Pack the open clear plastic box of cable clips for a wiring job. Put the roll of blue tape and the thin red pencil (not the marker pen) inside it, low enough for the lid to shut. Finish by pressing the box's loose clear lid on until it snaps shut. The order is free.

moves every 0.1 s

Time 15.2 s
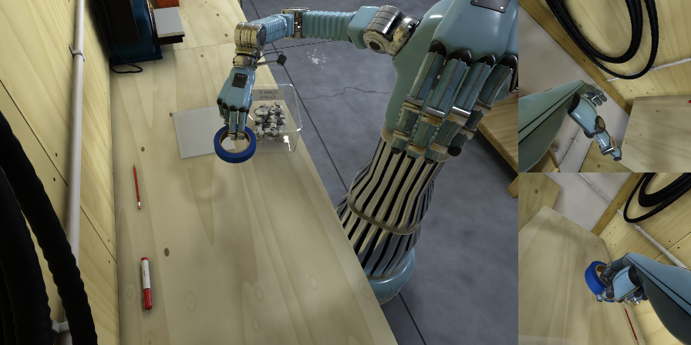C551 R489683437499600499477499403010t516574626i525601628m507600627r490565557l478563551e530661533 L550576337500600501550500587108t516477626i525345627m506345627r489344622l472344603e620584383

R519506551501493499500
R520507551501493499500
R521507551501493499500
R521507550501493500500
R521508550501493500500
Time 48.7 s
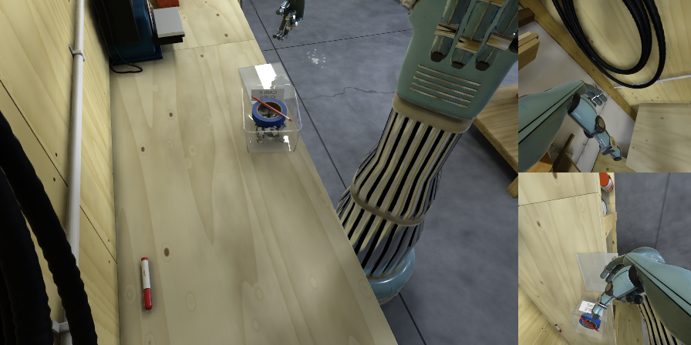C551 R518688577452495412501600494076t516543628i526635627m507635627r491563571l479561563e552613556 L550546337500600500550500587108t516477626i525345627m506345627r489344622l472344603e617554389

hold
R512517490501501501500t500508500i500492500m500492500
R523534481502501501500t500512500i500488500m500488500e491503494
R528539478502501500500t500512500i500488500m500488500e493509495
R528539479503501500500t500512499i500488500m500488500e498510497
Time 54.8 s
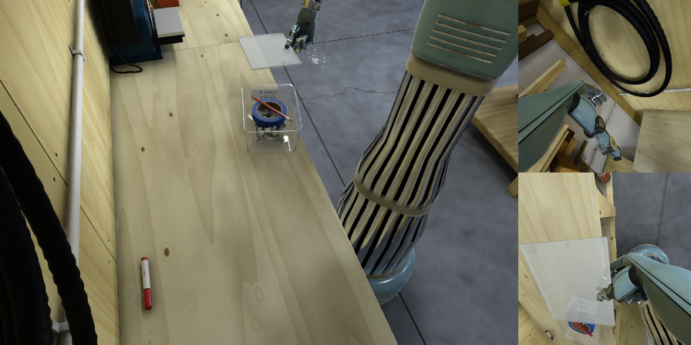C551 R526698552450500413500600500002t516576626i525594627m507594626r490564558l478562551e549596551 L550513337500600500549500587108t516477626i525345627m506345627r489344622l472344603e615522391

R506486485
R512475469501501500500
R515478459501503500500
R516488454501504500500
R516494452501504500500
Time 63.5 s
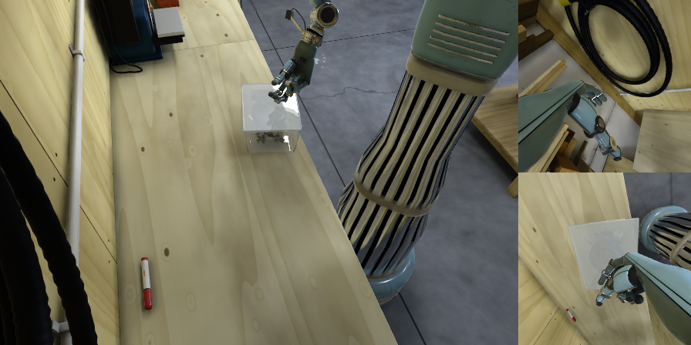C551 R510680475434499425500600500028t516567627i525612627m507611627r491563571l479561563e526577536 L550513337500600500549500587108t516477626i525345627m506345627r489344622l472344603e615522391

R468504493
R483508497
R495508499
R500505500
R501503501
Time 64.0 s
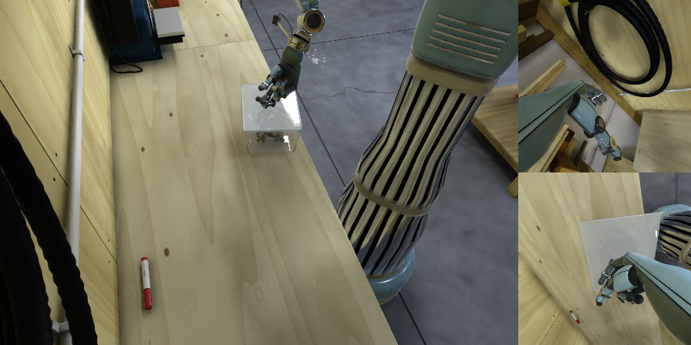C551 R503683473433499425500600500028t516567627i525612627m507611627r491563571l479561563e524578534 L550513337500600500549500587108t516477626i525345627m506345627r489344622l472344603e615522391

R501503500
hold
hold
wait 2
R502501500m500501500
R503502500
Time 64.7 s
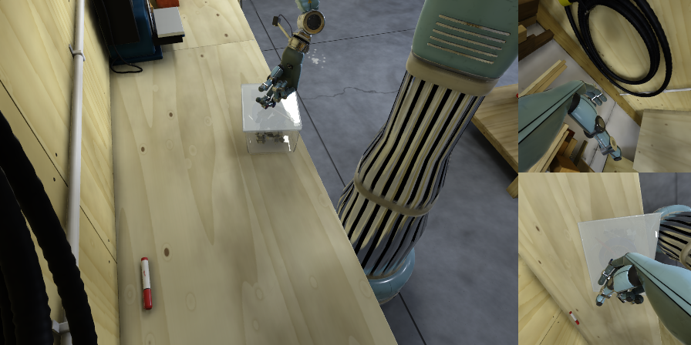C551 R504684473434500425500600500027t516567627i525612627m507610627r491563571l479561563e525579534 L550513337500600500549500587108t516477626i525345627m506345627r489344622l472344603e615522391

R503502499m500502501
R503502499
Rm500504500
hold
Rm500505500
Rm500505500
R503502500
R504502500499500499500m500505499
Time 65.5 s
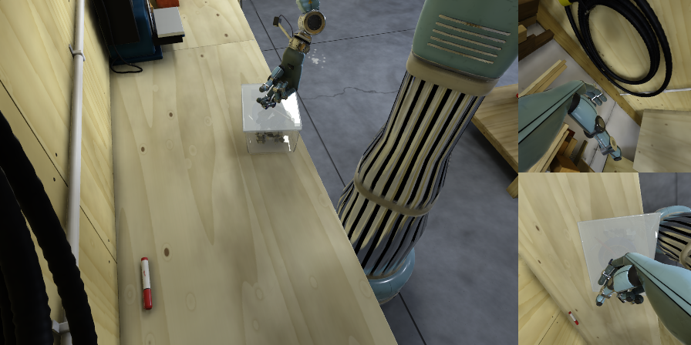C551 R504684473434500425500600501027t516567627i525612627m507610628r491563571l479561563e525579534 L550513337500600500549500587108t516477626i525345627m506345627r489344622l472344603e615522391

R505502501498500499500m499505499
hold
Rm499506500
hold
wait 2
R503504500m499506499
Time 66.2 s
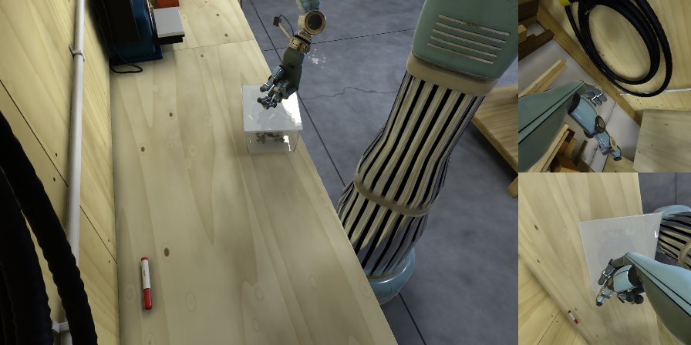C551 R505684473434500425500600500028t516567627i525612627m507611627r491563571l479561563e525579534 L550513337500600500549500587108t516477626i525345627m506345627r489344622l472344603e615522391

R503506500
R503507501
R503508501
Rm499509500
R502508500m499511500
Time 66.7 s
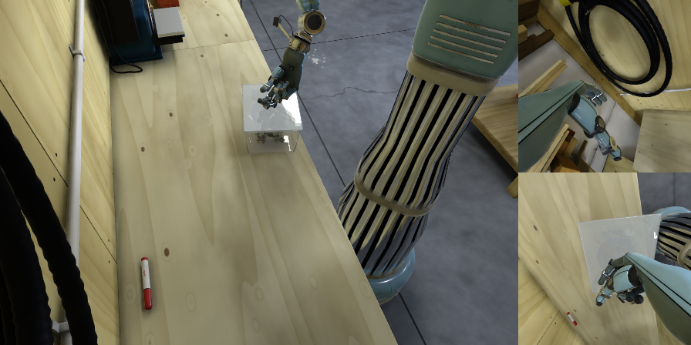C551 R505685473434501425501600501026t516567627i525612627m507607627r491563571l479561563e525579534 L551512337500600500550500587108t516477626i525345627m506345627r489344622l472344603e615522391

Rm499512500
Rm499513499 L498500500
R503508501m499514499
hold
Rm499515499
Rm500516499
Rm500517498
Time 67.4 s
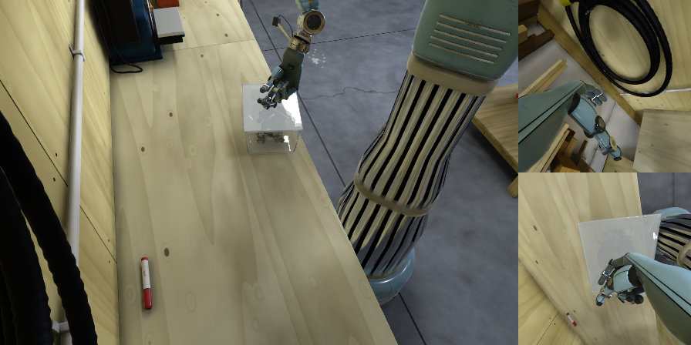C551 R505685473435502424501600501026t516567627i525612627m507608628r491563571l479561563e524579534 L551512337500600500549500587108t516477626i525345627m506345627r489344622l472344603e615522391

R500498500499501500500t500489501i500510500m499528496
R502493501498501501500t500486501i500514500m499532496
R508489506t500487501m498529495 L499500500
R516483514497501501500m499519496
R520477522m499508498
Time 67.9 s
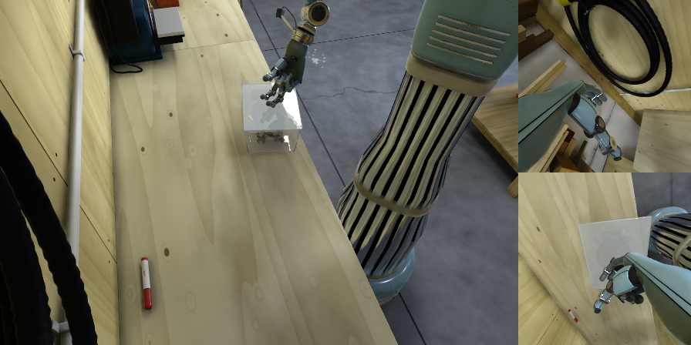C551 R508678476434501425501600500065t516553628i525625627m505644622r491563571l479561563e523573533 L550512337500600500550500587108t516477626i525345627m506345627r489344622l472344603e615522391

R526478529m501488504
R530480533m501482505
R531481534m501484504
R531480534m501492501
R532480535e501492500
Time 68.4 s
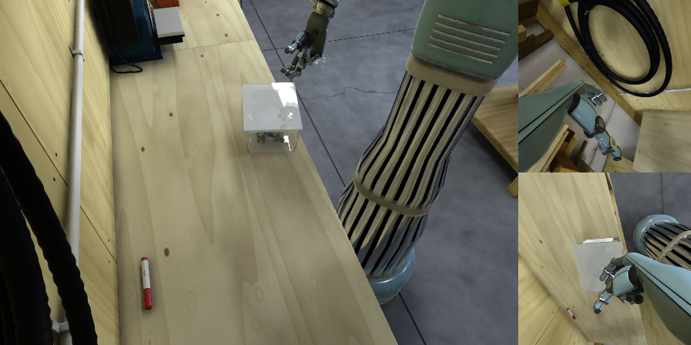C551 R524667494434500425501600499057t516553628i525625627m507626627r491563571l479561563e525562534 L550513337500600500550500587108t516477626i525345627m506345627r489344622l472344603e615522391

R533480536e500496500
R531480535m500499500e503499504 L500500500
R524485527
R512493513
hold
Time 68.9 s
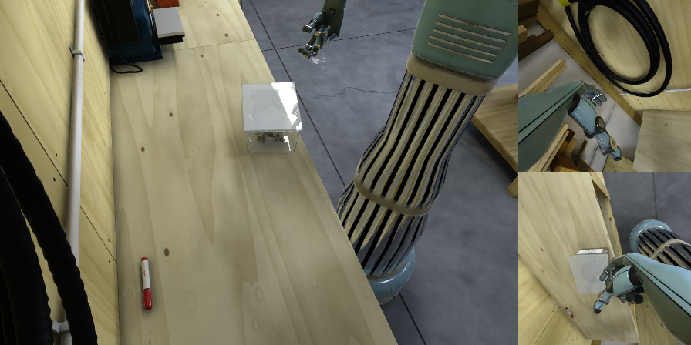C551 R535660507434500425501600499056t516553628i525625627m507625627r491563571l479561563e526561535 L550512337500600500549500587108t516477626i525345627m506345627r489344622l472344603e615522391

R501499500
hold
hold
hold
hold
R500500500
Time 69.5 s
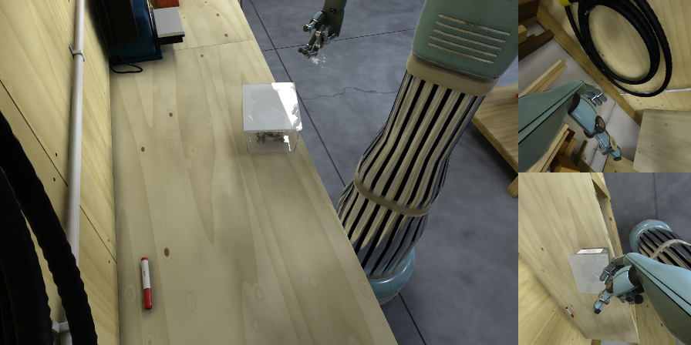C551 R535659507434499425500600499056t516553628i525625627m507625627r491563571l479561563e526561535 L550512337500600500549500587108t516477626i525345627m506345627r489344622l472344603e615522391

hold
hold
hold
hold
hold
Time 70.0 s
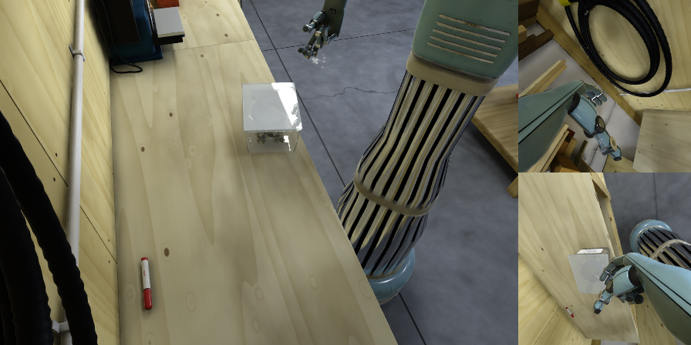C551 R535659507434499425500600499056t516553628i525625627m507625627r491563571l479561563e526561535 L550512337500600500549500587108t516477626i525345627m506345627r489344622l472344603e615522391

done
